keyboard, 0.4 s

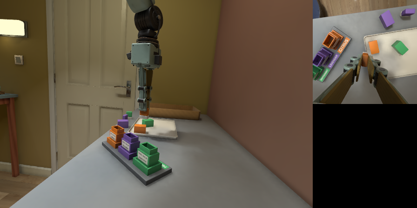R -43 104 622, 1 100 2, 36 -2 93, 17. Base. Camera 252, 1 15 99, 100 -8 0

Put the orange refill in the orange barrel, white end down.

> a52 r17 s69 e16 x9
